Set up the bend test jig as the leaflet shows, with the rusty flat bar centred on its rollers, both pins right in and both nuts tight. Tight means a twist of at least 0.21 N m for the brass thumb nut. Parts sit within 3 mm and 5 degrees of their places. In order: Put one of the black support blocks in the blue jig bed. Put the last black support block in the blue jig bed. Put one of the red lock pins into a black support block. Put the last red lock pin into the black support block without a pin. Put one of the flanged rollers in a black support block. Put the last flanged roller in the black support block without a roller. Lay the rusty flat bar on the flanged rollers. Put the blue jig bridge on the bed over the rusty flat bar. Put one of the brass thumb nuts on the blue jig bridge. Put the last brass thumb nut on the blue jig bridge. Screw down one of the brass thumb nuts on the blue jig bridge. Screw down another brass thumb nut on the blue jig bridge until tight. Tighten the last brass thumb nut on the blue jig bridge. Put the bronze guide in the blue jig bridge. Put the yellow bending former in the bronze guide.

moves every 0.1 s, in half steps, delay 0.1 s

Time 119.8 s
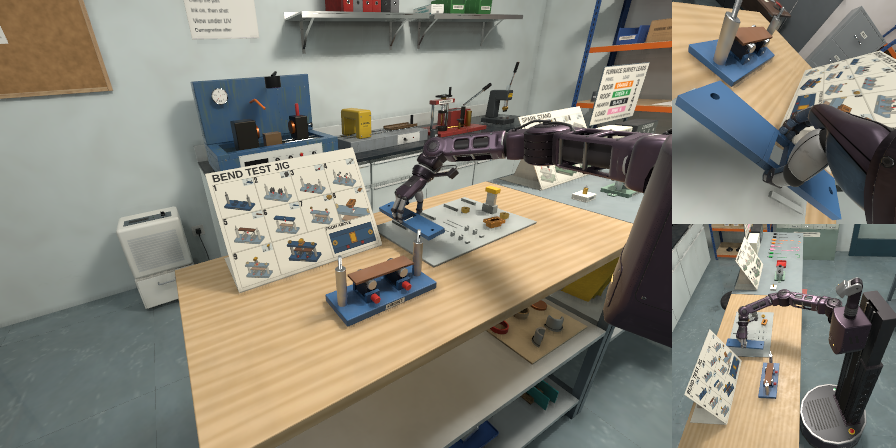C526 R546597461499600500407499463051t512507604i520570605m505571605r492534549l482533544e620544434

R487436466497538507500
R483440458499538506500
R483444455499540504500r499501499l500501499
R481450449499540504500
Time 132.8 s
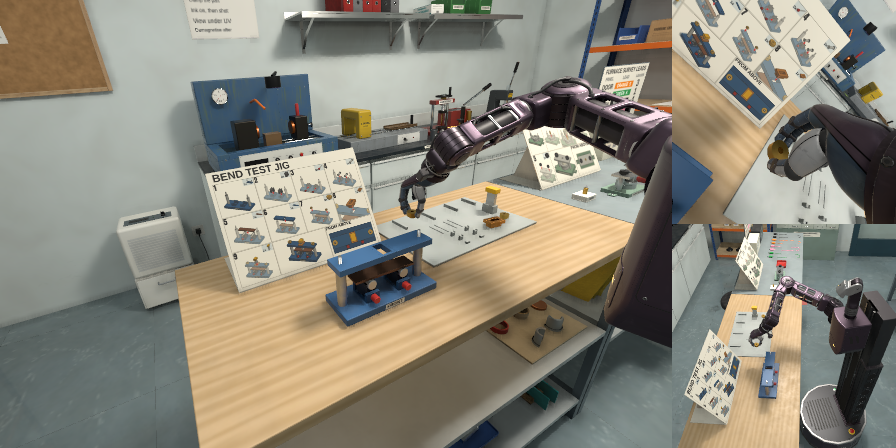C526 R539584433500600500445500583022t513520604i520555606m505555605r492535549l482534544e613521430

R420472410500482500500e415464464
R423474412500484500500e419476461
R421474412500484500500e420484459
R420476410500484500500e420476449
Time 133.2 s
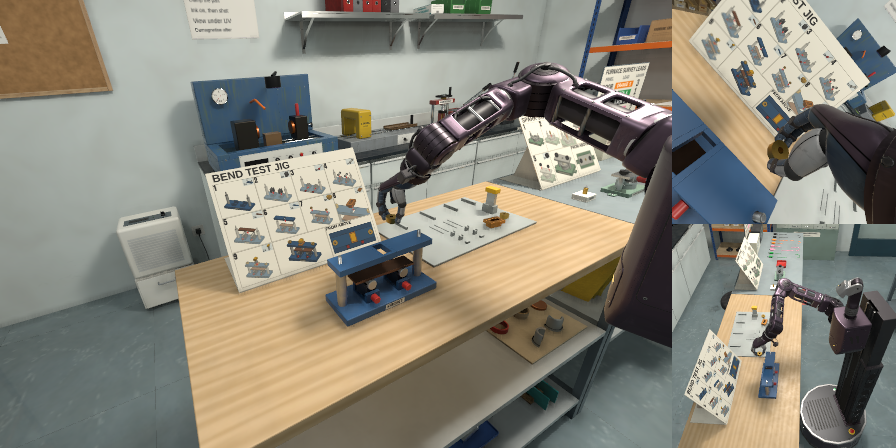C526 R523579415500600500436500577022t513520604i520555606m505555605r492535549l482534544e596515423

R420478410500484500500e421472441
R420482408500484502500e424480438
R423486412500484502500e429496441
R428496419500488502500e433508444
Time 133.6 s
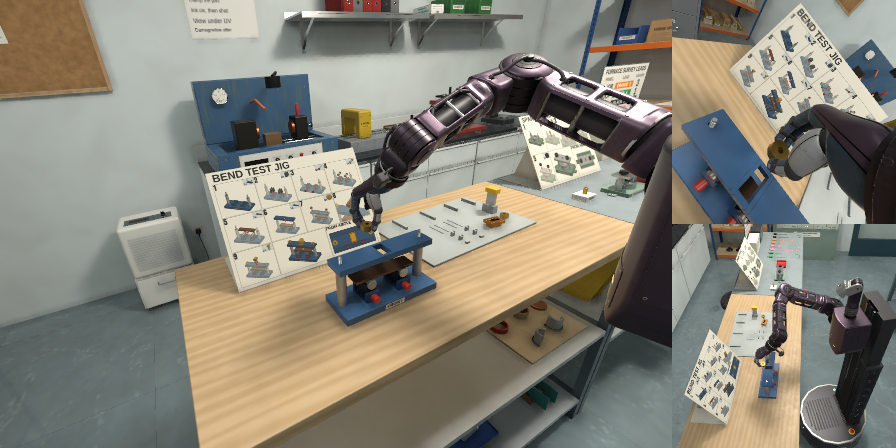C526 R507575398500600500428500569022t513520604i520555606m505555605r492535549l482534544e581512411

R439506433e441516449
R460520453
R480530473
R494522491e490524500
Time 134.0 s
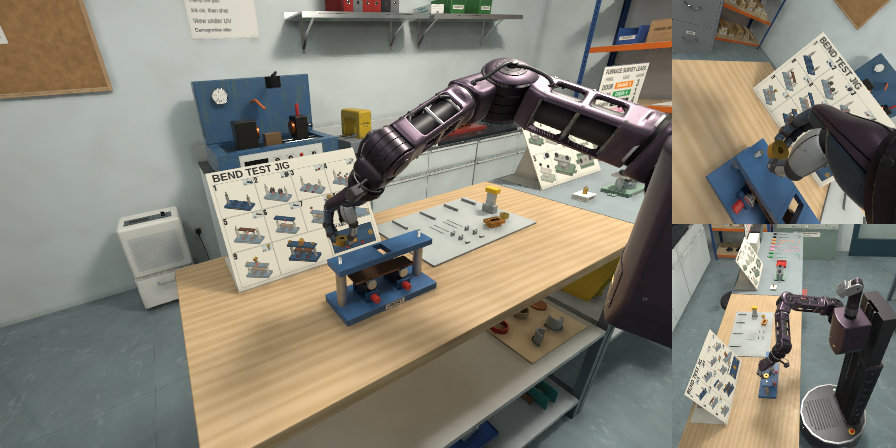C526 R497577387500600500425500567022t513520604i520555606m505555605r492535549l482534544e572515403

R499510496
hold
hold
hold
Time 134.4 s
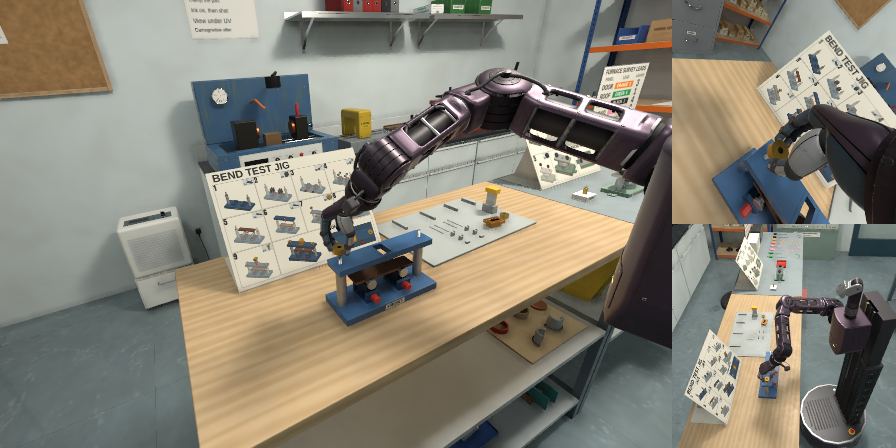C526 R496579386500600500425500567022t513520604i520555606m505555605r492535549l482534544e571518403

hold
R502500500
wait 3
R502502500
R500506502
R500510500498500498500
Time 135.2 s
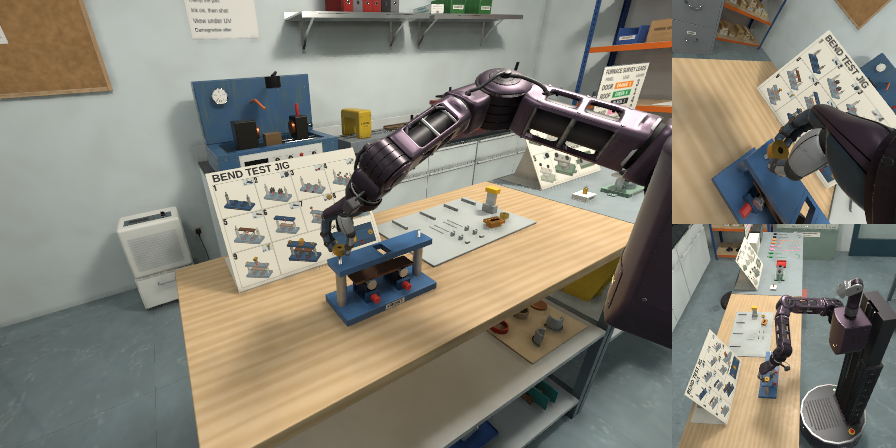C526 R496580387500600500425500567022t513520604i520555606m505555605r492535549l482534544e571518404

R500508498
R502508498500500500500
R502510498
R502510498
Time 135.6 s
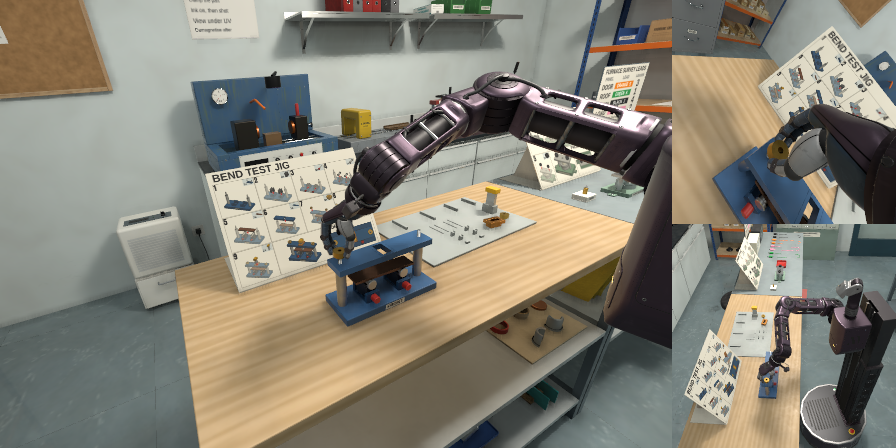C526 R496582387500600499425501567022t513521604i520555606m505555605r492535549l482534544e571519404

R502508498
R502506498
R502504498
hold
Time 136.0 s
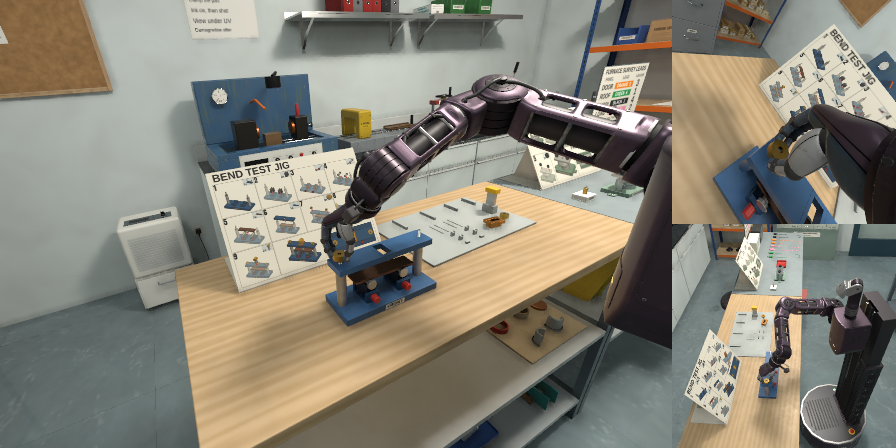C526 R496584387500600500425500567022t513521604i520555606m505555605r492535549l482534544e571520404

hold
Rt500504499i500497499m500498499
Rt500499500i500499500m500499500
Rt500498500i500502500m500502500
Rt500496500i500504500m500504500
Rt500492500i500510500m500509500r500500502l500500501
R502496498t500495500i499510499m500509500r500498503
R504478497i499505499m500505500l501498503
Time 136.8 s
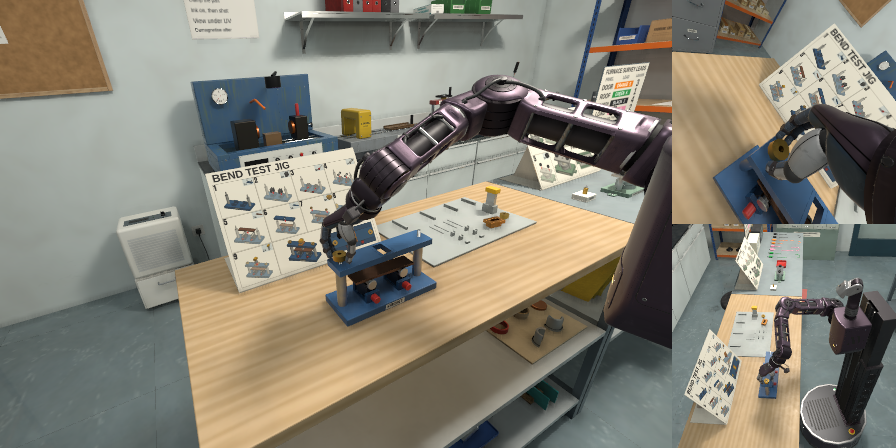C526 R496584387500600499425501567037t513514604i520564606m505563605r492535550l482534545e571520404

R510460498t499500500i500501500r500498503l501498503
R539454500500502500500r500500502l500499502
R570464502500504500500r500500502l500500501e547456529
R599482504500508500500i500499500r500500502l500500501e559444529
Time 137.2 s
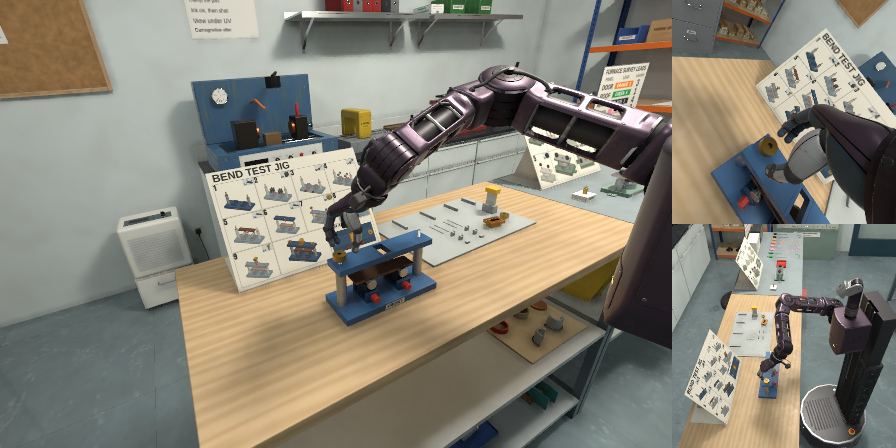C526 R503577387500600499426500568038t513514604i520565606m505565605r492533553l482533548e576514407

R614498507500512500500e562442524
R620510508500516498500l500500501e562454524
R619516512500516498500r500501501l500500501e561456518
R615520525500516498500l500500501e563462518
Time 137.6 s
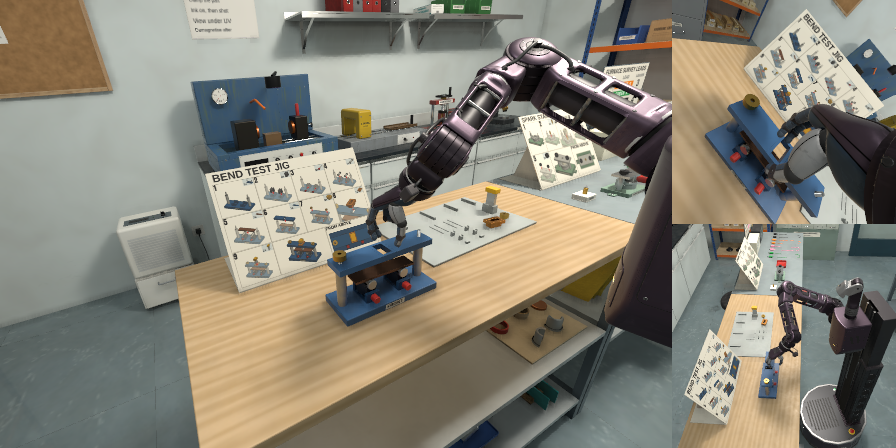C526 R526578389499600499433500574038t512514604i520565605m505565605r492533555l482533549e588504412

R612522536502516498500l500500501e564462515
R608522549500516498500e572478524
R603522556500516498500e581494535
R599524566500516498500e590512543
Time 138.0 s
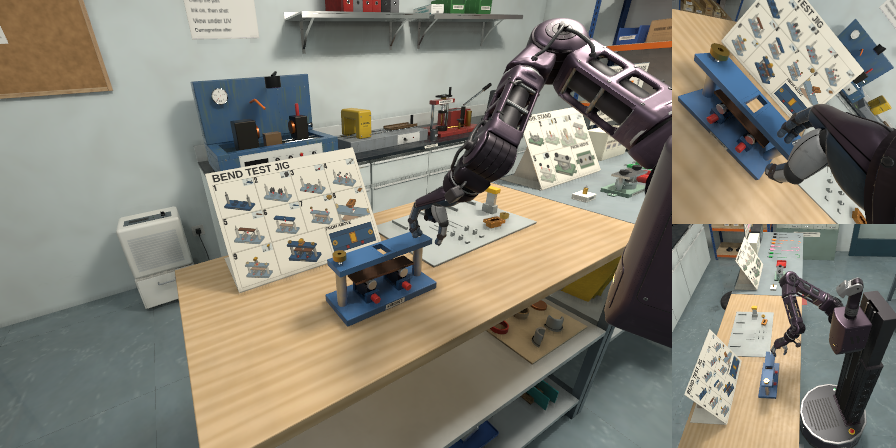C526 R547582398499600499441500581038t512514604i520565605m505565605r492534555l482533550e603500417

R594524571502514498500e597524546
R589524574502514498500e610538547
R585522577502516498500e614542538
R584522581500516498500
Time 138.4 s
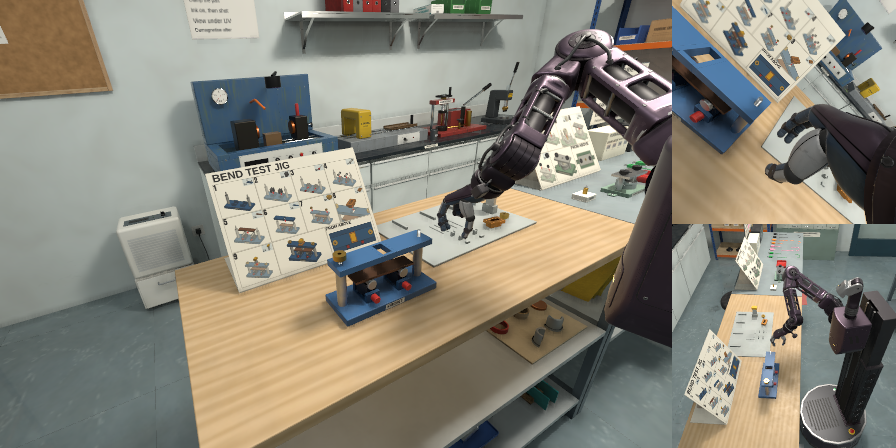C526 R565587413500600500449500586038t512514604i520565605m505565605r492534555l482533550e624506426

R580522584500516500500e635564521
R578522584502514500500e639588512
R577522586502516500500e641604500
R575522587502516500500e629602484
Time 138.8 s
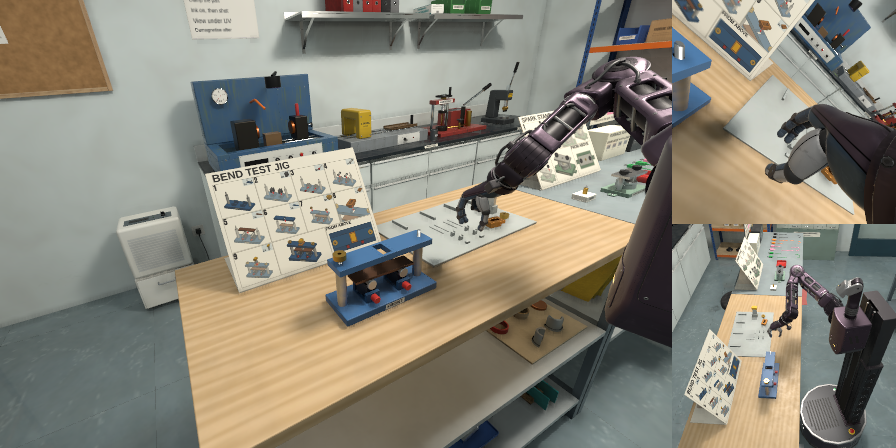C526 R581591430500600499458500591038t512514604i520565605m505565605r492534555l482533550e651522428

R575522587502516498500e609594472
R577522586502516498500e599580464
R577522588502516500500e579562459
R577520588502516500500e564542462
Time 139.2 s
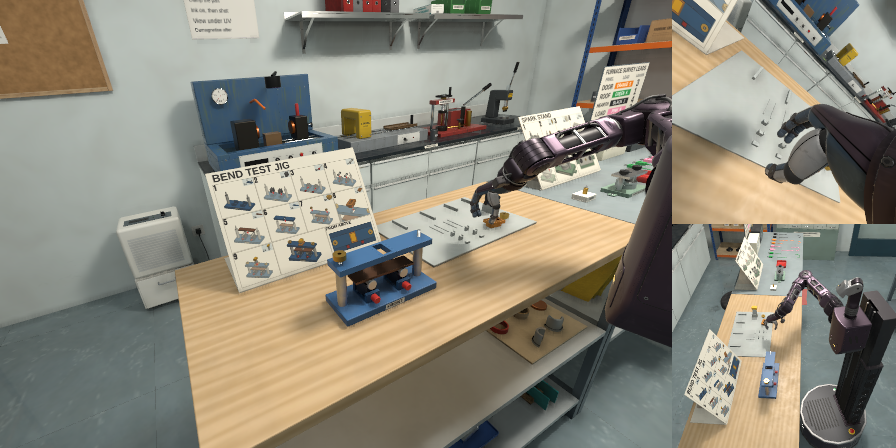C526 R596595448500600499468501595038t512514604i520565605m505565605r492534555l482533550e671538422

R575522589502514500500
R575522587500514500500
R575522587500514500500
R573522587502516500500
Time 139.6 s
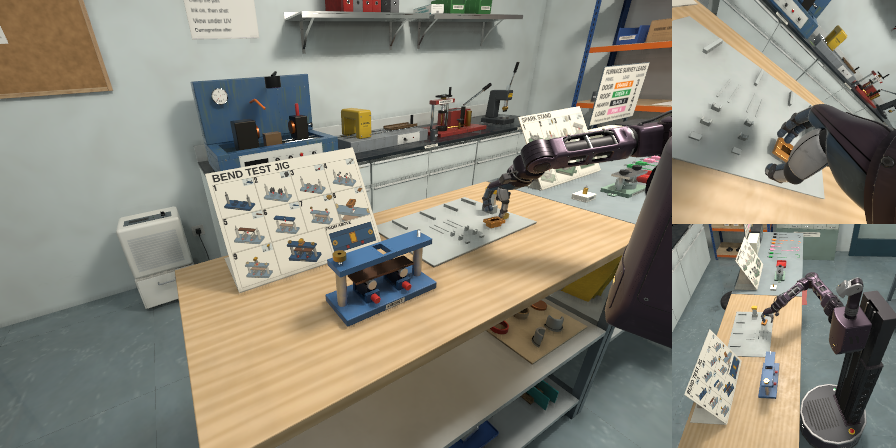C526 R612600465500600499478501597038t512514604i520565605m505565605r492534555l482533550e678543416

R571524586502516500500
R565524577502512500500
R556522566
R543522550
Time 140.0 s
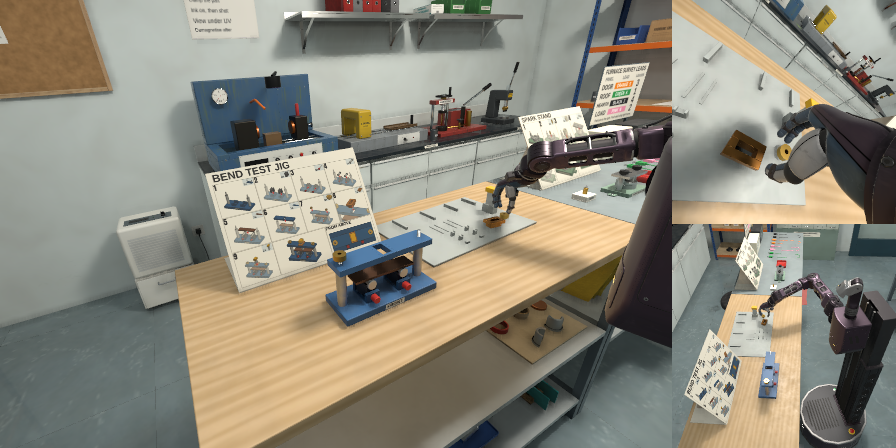C526 R625605481500600499485501599038t512514604i520565605m505565605r492534555l482533550e679544416

R528520535
R514512520
hold
hold
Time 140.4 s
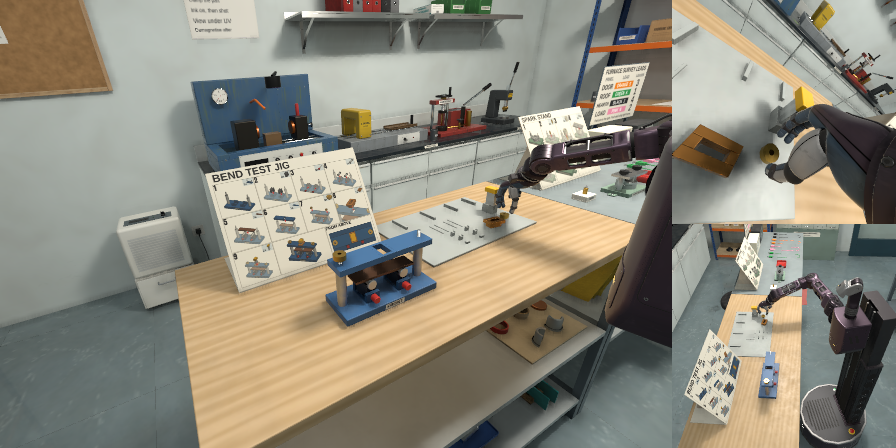C526 R629608486500600500485500599038t512514604i520565605m505564605r492534555l482533550e678544416

hold
Rm500501500
hold
R495500497
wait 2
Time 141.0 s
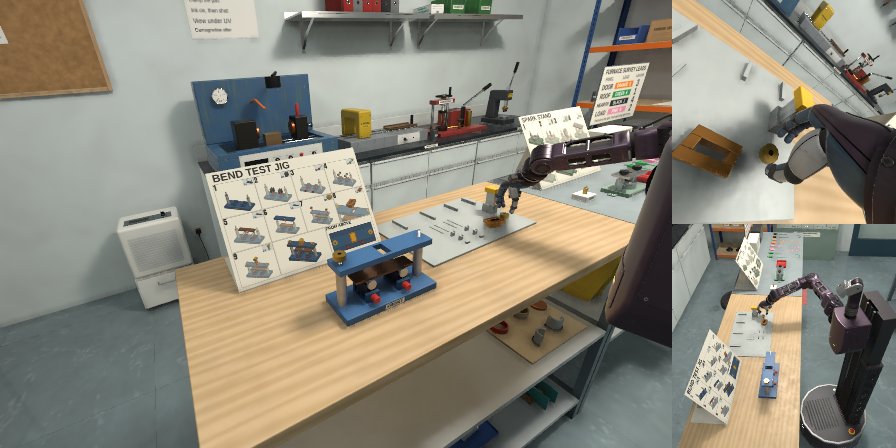C526 R629608486500600500485500599038t512514604i520565605m505565605r492534555l482533550e678544417

hold
R498510500
R498524500500502500500
R500530498
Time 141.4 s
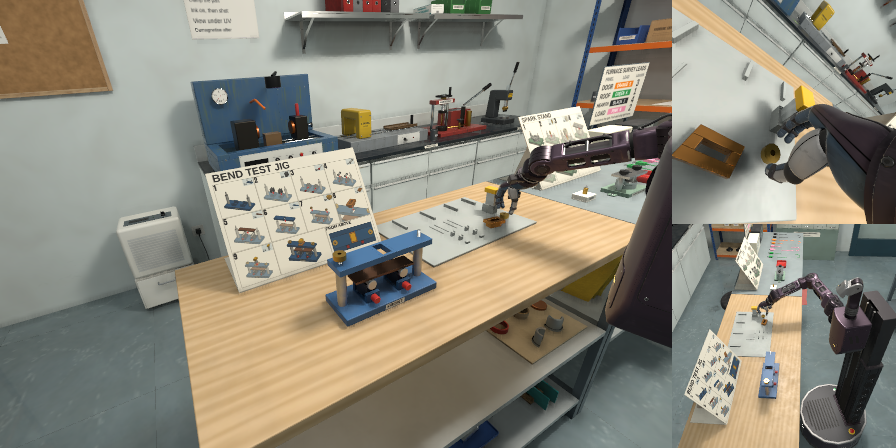C526 R629610486500600500486500599038t512514604i520565605m505565605r492534555l482533550e677544417

R500526498
R500514498
hold
hold
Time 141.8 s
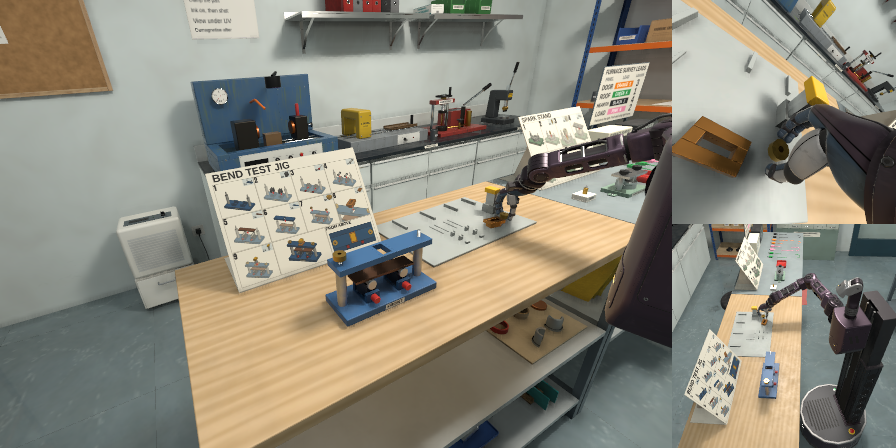C526 R629614486500600500486500599038t512514604i520565605m505565605r492534555l482533550e676544418

hold
R498500500500498500500t500503500i500498500m500499500
Rt501506500i500496500m500497500r500500498l501501499
R498500500t500505500i500495500m500495500r499500500l501500500
R498500500t500504500i500495500m500495500
Rt500503500i500494500m500495500r500500501
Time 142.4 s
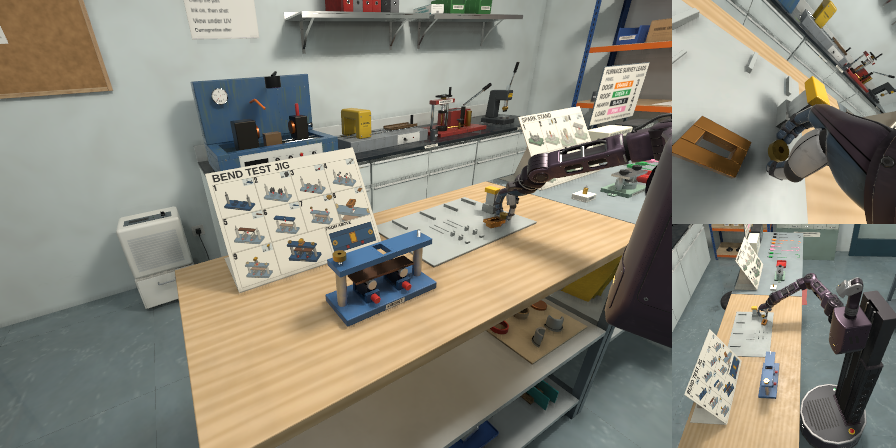C526 R629614486500600500486500599030t513519604i520560605m505562605r492534555l482533549e676544418

Rt500503500i500494500m500495500
Rt500503500i500494500m500495500
Rt500499500i500499500m500495500
Rt500501500i500498499m500499500
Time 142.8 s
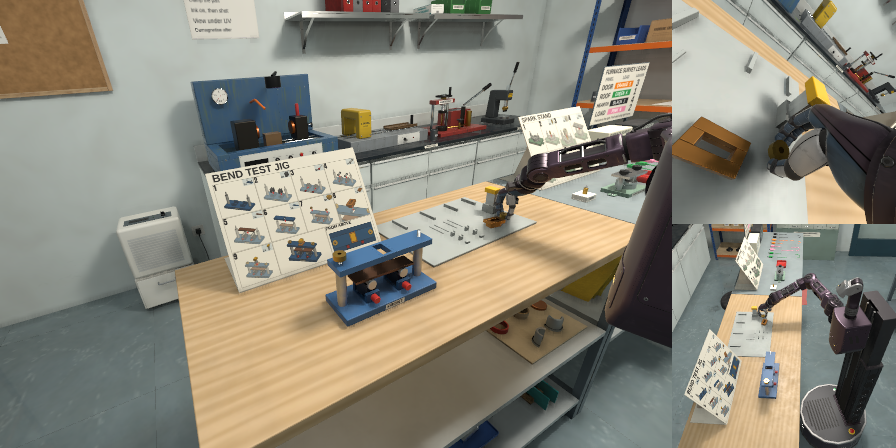C526 R629614487500600500486500599023t513520605i520555606m505556605r492534555l482533550e676544418

R497496496t500507499i499496499m500499499r500500499
R495482495t501509498r500500497l500500498
R490464490t501507498m500498499
R472452475500496500500t501506499l500500498
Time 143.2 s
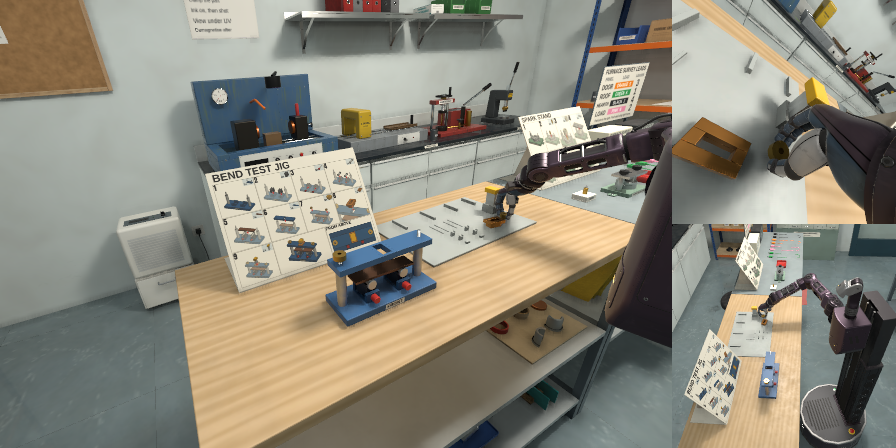C526 R628612486500600500486500599022t513521604i520555606m505556605r492534554l482533549e677544418

R455450458500490500500i499495499m500497499r500500498l500500498
R437450443500484500500t500506499
R426452436500482500500t500507499m500497499r500500498l500501498
R421456430500480500500t500508498m500497499r500501498
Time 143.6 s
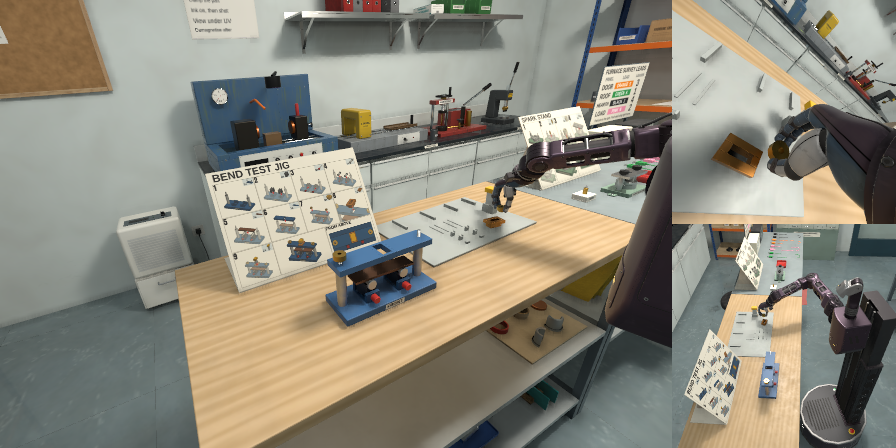C526 R619602478500600500478500598022t513520604i520555606m505556605r492534551l482533546e678543416

R418460427500480500500i500495498
R415462425500478500500r500501498l500501499
R415464425500478500500l500501499
R415464425498478500500
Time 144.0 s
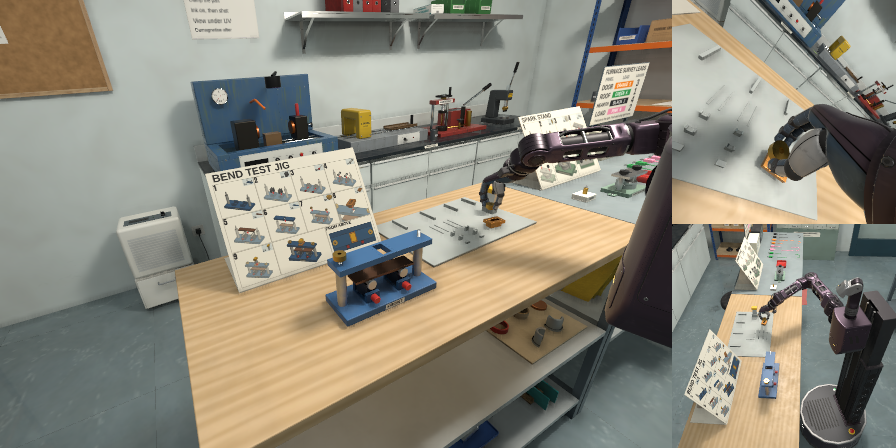C526 R603594464500600501465499594022t512521604i521555605m505556605r492535549l482534545e674541420

R415464425498480500500e455474528
R415466425498480500500e449472531
R413466426500480500500e437466531
R413468424500478500500
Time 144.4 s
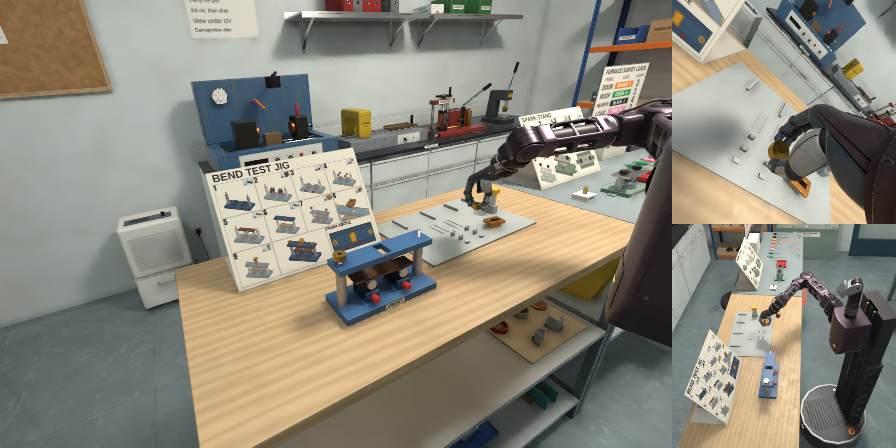C526 R586588450500600500452500588022t512521604i521555605m505556605r492535549l482535544e664535426

R415466425500478500500
R415466423498478500500t502508499r499501499l500500499
R415468423498480500500e417462521
R415472423500480500500e409448513
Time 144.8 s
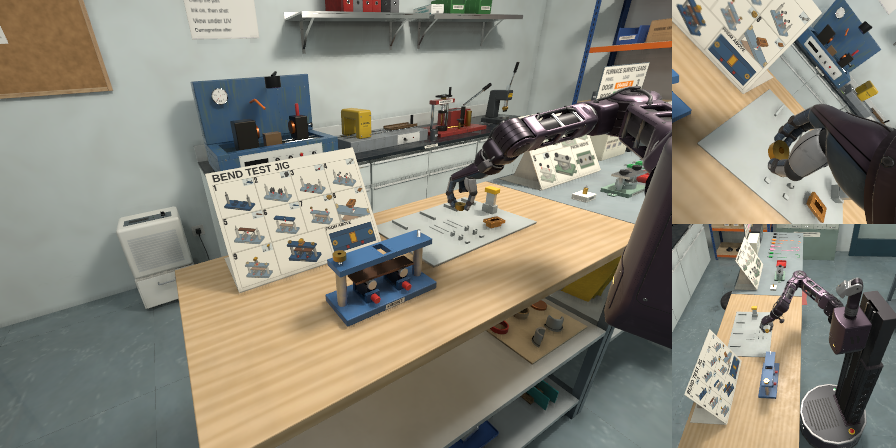C526 R569581435500600500440500580022t513521604i521555605m505556605r492536548l482535544e648529431

R415472423500478500500e407442505
R415474423500478500500e405438495
R417478425500480502500e404448489
R425490432500486500500e410466488
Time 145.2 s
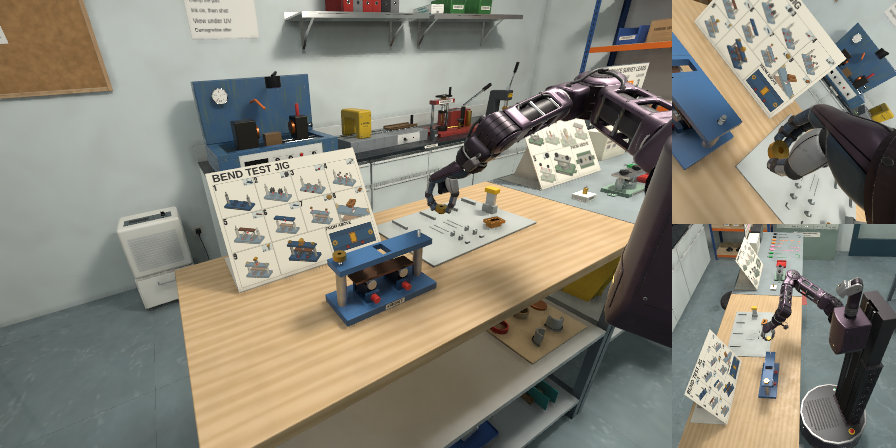C526 R553576420500600500429500570022t513521605i521555605m505556605r491536548l481535543e628517430

R435500444500492500500e418486488
R457516462e442502494
R479526478e467514501
R494522489e486514503
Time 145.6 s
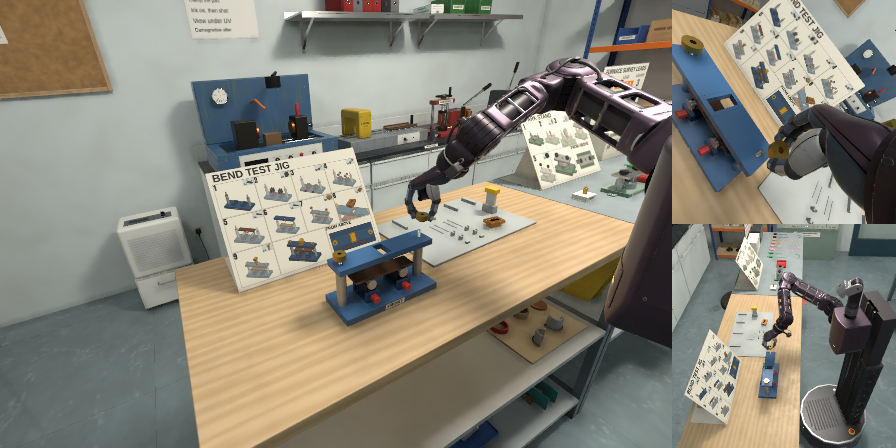C526 R541578411501600500425500567022t513521605i521555605m505556605r491536548l481535543e615516429

R499510496e498506502
R500500498500498502500e502498500
hold
R500498498500500500500
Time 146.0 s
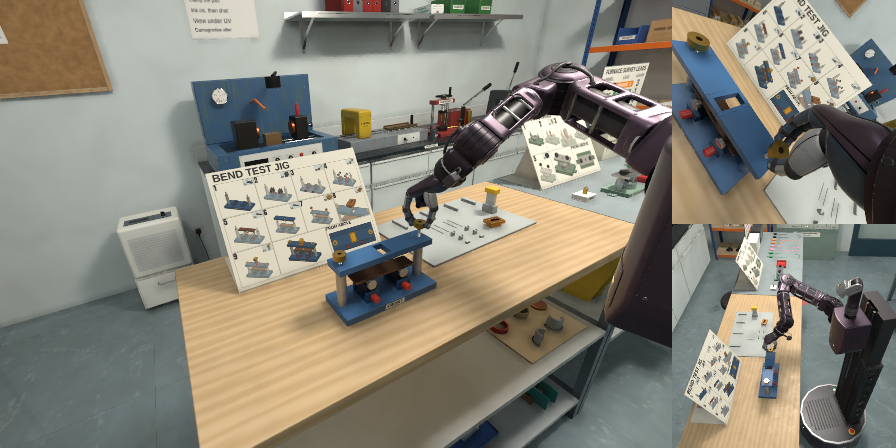C526 R541580410500600500425500566022t513521605i521555605m505556605r491536548l481535543e615517429

R500502498
R498504498
R498508498
R500508498498500498500
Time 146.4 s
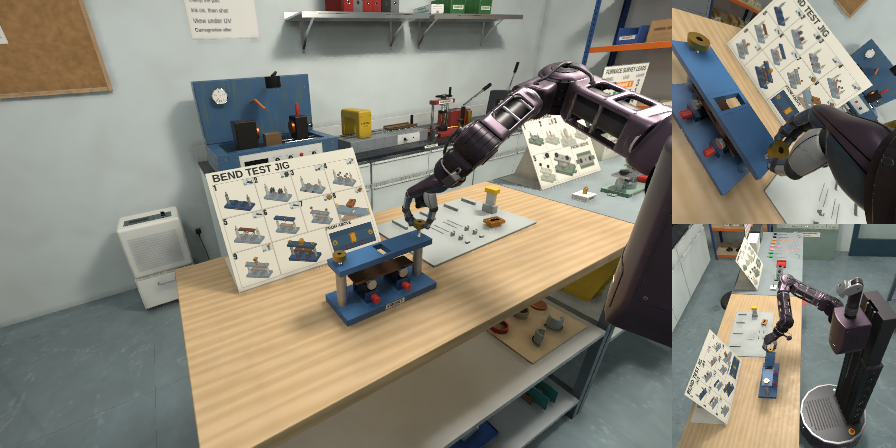C526 R541580410500600500425500566022t513521605i521555605m505556605r491536548l481535543e614517429

R500508498
R500510498
R500510498
R500508498
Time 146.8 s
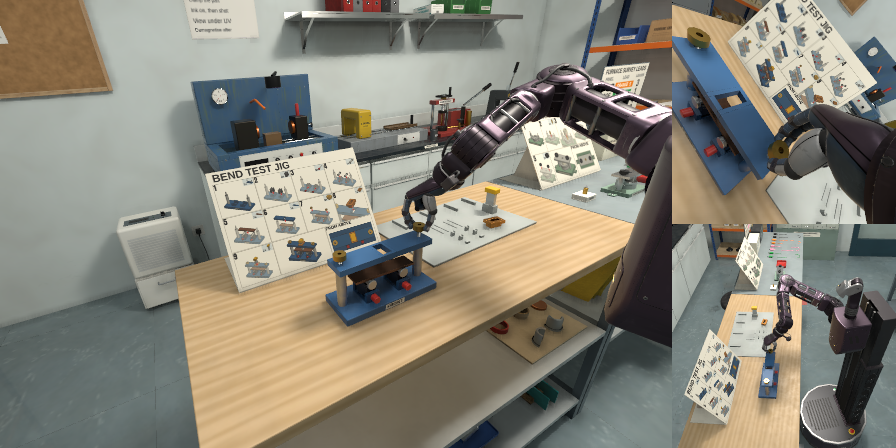C526 R541582411501600499425501566022t513521605i521555605m505556605r491536548l481535543e614518430

R499506496
R499506496
hold
hold
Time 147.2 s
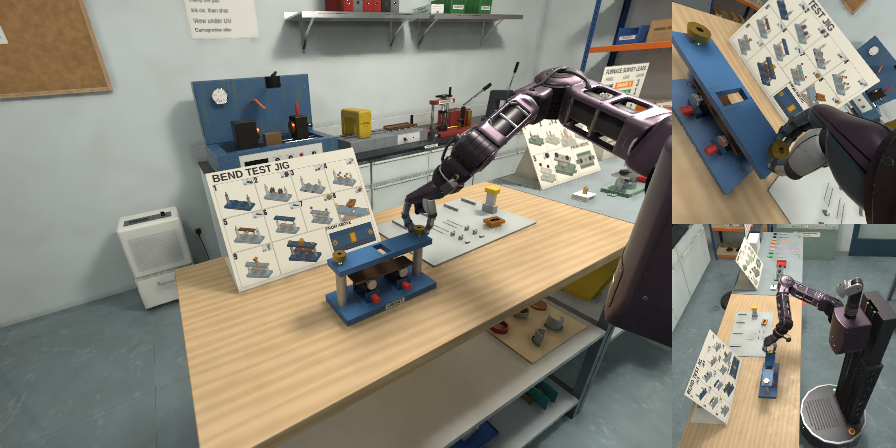C526 R541584411501600499425501566023t513520605i521555606m505556605r491536548l481535543e614519430

Rt500506499i499497500
Rt500502500i500499500m500499500
Rt500499500i500501500m500501500
Rt500497500i500503500m500503500
Rt500495500i500505500m500505500
R500498498t500493500i500509500m500509500r500500502l500500502
R500482498t500495500m500506500r500498505l500500503
R500468498t500498500i499504500r500499504l500499503
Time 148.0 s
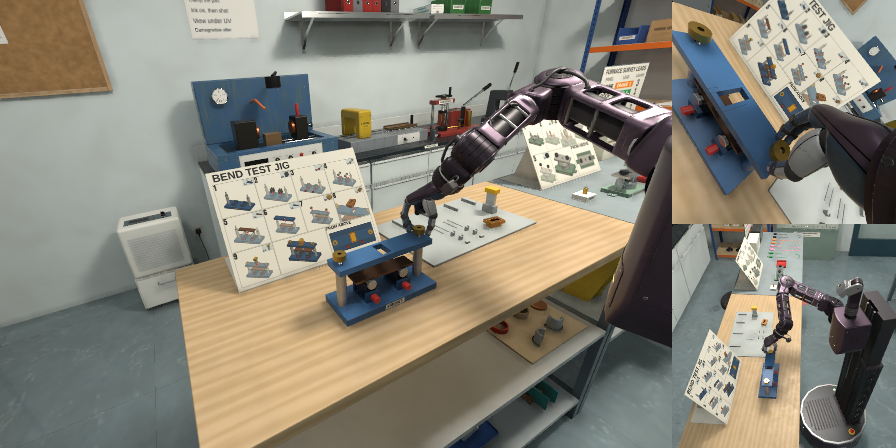C526 R541584410501600499425501566035t513515605i521562606m505563605r491536549l481535544e614519430

R500472498r500500502l501498503
R502486498r500499503l501498503
hold
hold
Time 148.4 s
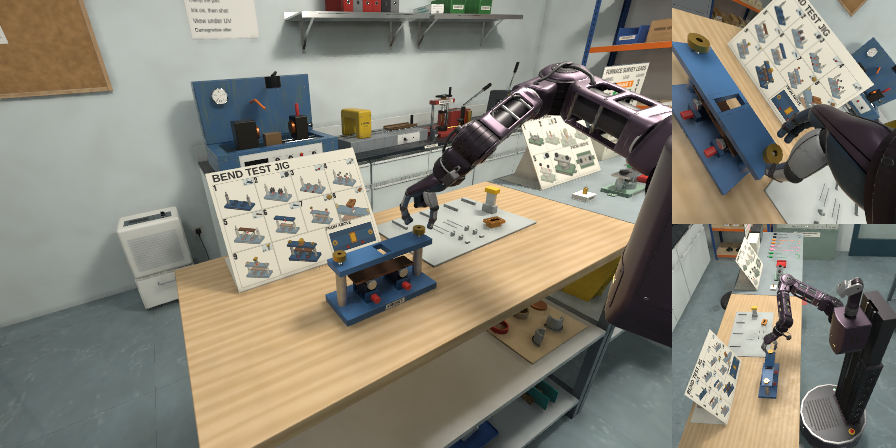C526 R541579410501600499425501566038t513514605i520564606m505565605r491534553l482532548e615517429

Rr500500502l500500501
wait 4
Rt504502500i500504500m500501500
Rt524513498i501518498m500511502r500500504l501500501
Rt541532488i502535492m500533500r499506527l500500512
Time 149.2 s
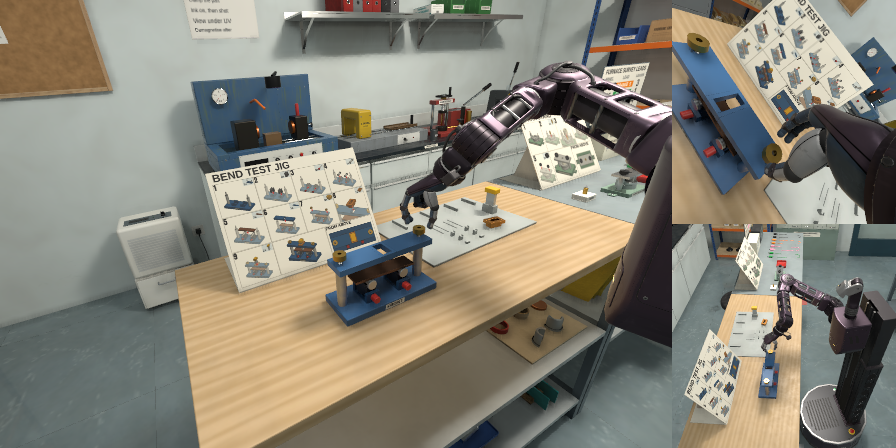C526 R541579410501600499425501566039t519516605i520570605m505567606r491534556l482532550e615517429

Rt541548474i502546481m499551490r496540545l494519534
Rt519556463i501535481m498550480r494577529l484553532
Rt496546467i500519487m498532481r494578503l483566512
Rt487529479i500508493m499514488r498549485l486552490
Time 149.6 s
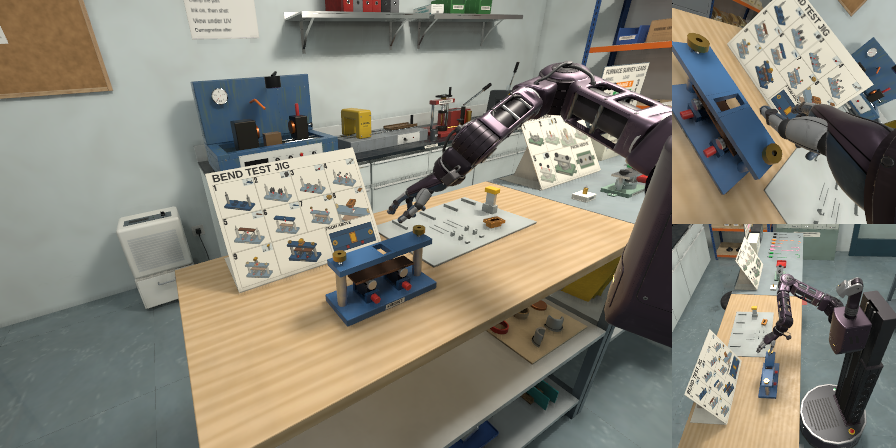C526 R541579410501600499425501566032t559574571i522615587m504624591r486600598l469577588e615517429

Rt495509492i499500500m500503497r500517489l495524486
Rt496496503i495482514m499484511r501497502l499506495
Rt494482511i492454523m499439516r502462514l503483510
Rt484471511i493434518m501415488r505427498l510451510
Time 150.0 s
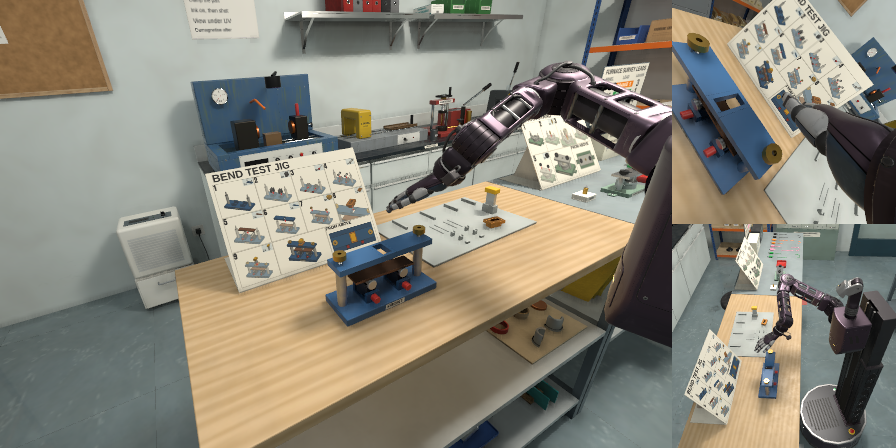C526 R541579410501600499425501566011t548579568i517600599m503607601r486606594l465597577e615517429

Rt475463502i498440506m502430464r506427467l516436485
Rt476468495i501464498m503467463r504455459l513451468
Rt484480495m501493483
Ri500497499m500498494
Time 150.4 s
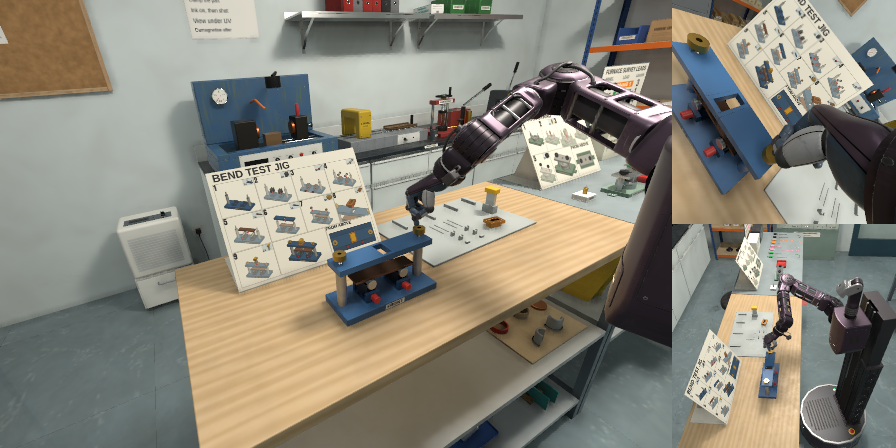C526 R541579410501600499425501566000t523541570i514543606m505537567r492533562l481532557e615517429

Rt496497499i500497499m500500495r500500495l501499495
R502496502t499498499m500500496r500500496l500500496
R507488513502502502500t499499499r500501496l500501497
R511492522t499499499l500501498
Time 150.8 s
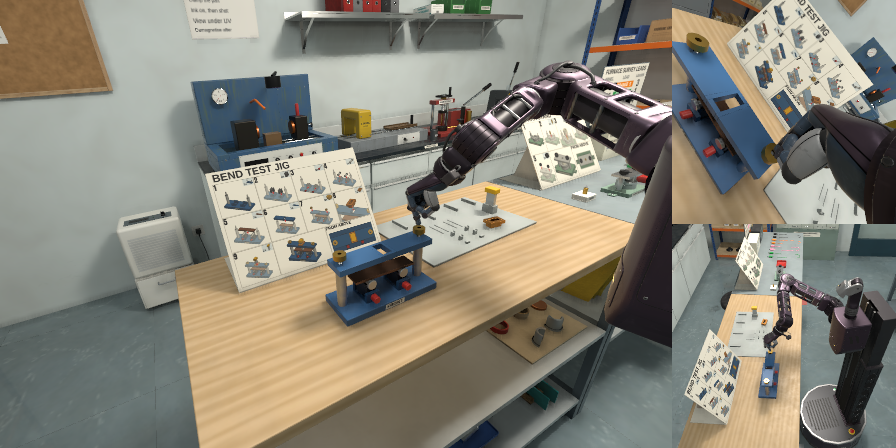C526 R542579412500600499425501567000t520537568i514540605m505537562r492533556l481532551e616517429

R514506528
R511522522t499500500
R507530513t499500500
R500526502
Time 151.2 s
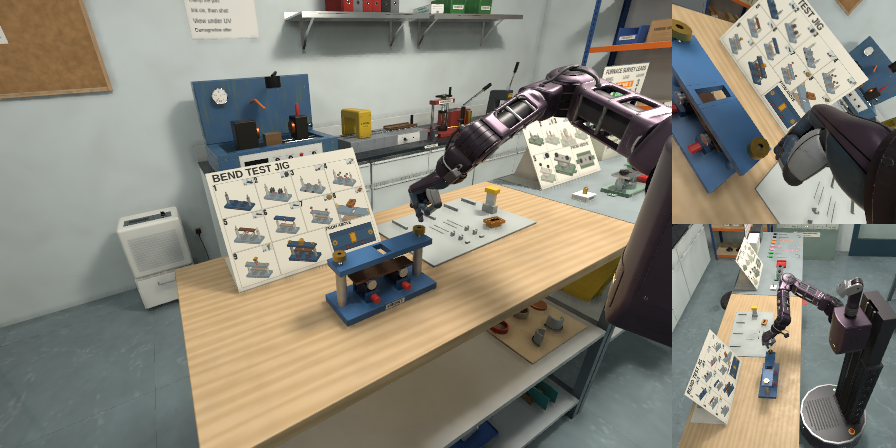C526 R544582416500600500426500567000t519537568i515539604m505537562r492534555l481532550e620520431

Rt499500500
hold
hold
R507500484502500500500e500492498
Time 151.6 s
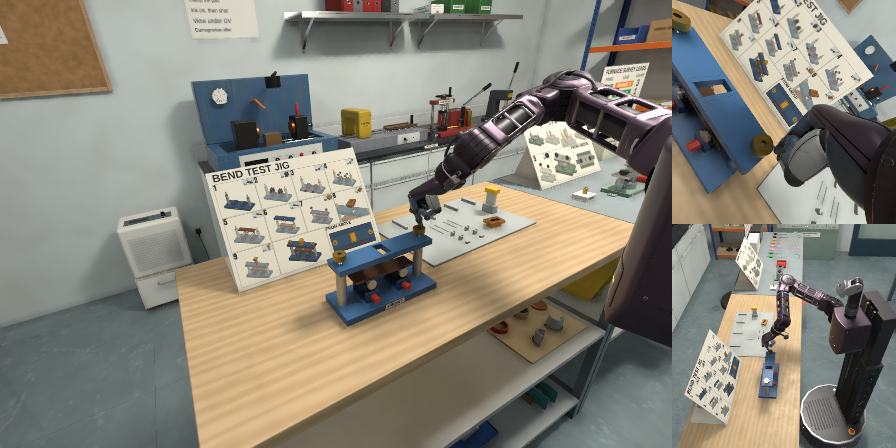C526 R544583416500600500426500567000t518537568i515539604m505537562r492534555l481532550e619521431

R514500471e497490496
R519500463
R518498466
R500500469e482486493
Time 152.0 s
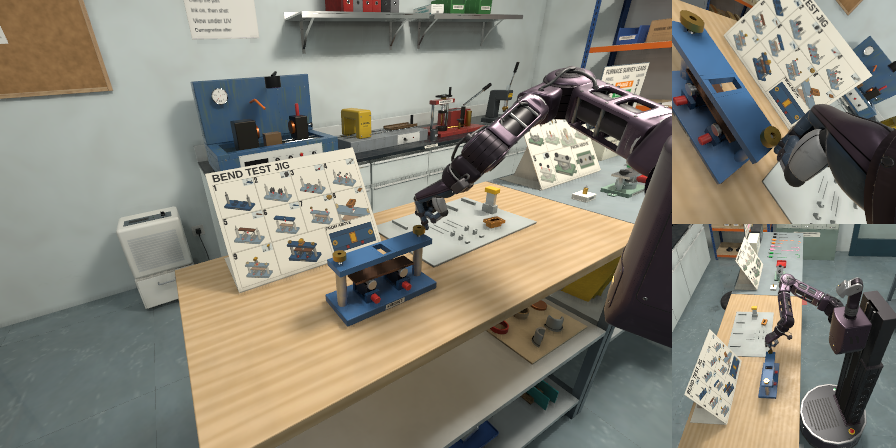C526 R547584411500600501426499567000t518537568i515540604m505537562r492534555l481532550e619519431

R478500474e467474488
R468500482e463478487
R465498491i500502501e469488490
R467500501i500502501e476496493
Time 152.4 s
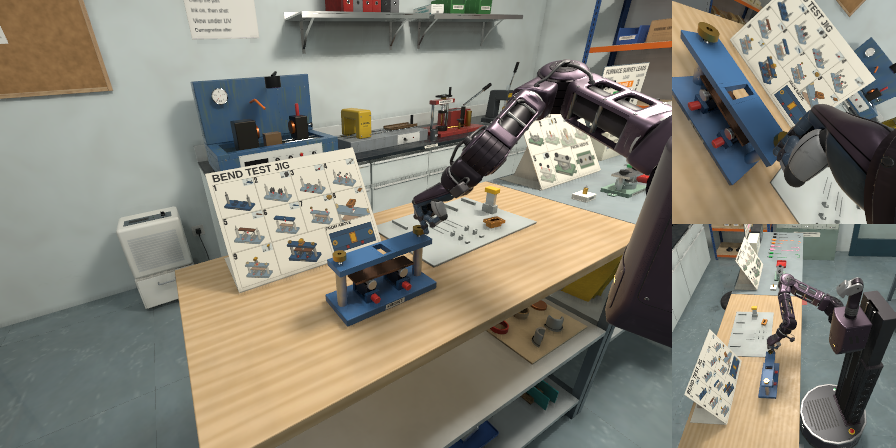C526 R543583407500600501426500567000t518537568i515535603m505537562r492534555l481532550e612516428

R465500509
R468500523i499505502
R474500532i499506502
R498500529i498507503
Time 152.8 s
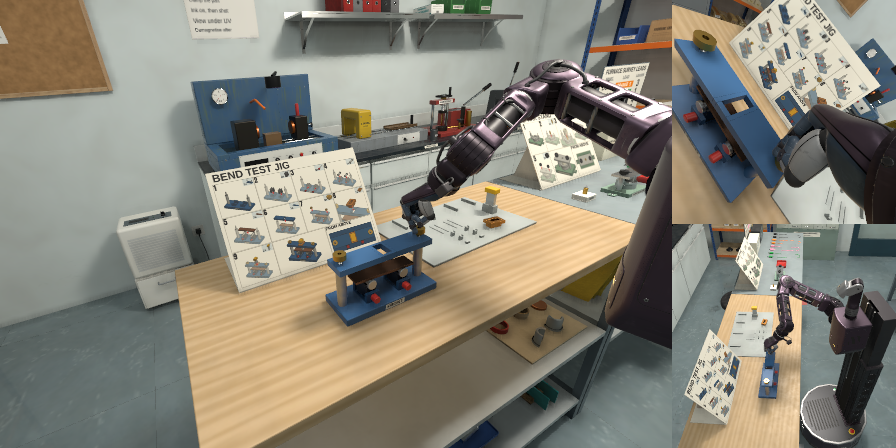C526 R537584410500600501426500567000t518537568i515537603m505537562r492534555l481532550e609516428

R524500518i499506502
R537498509i499504501
R535498503
R532500498i501495499
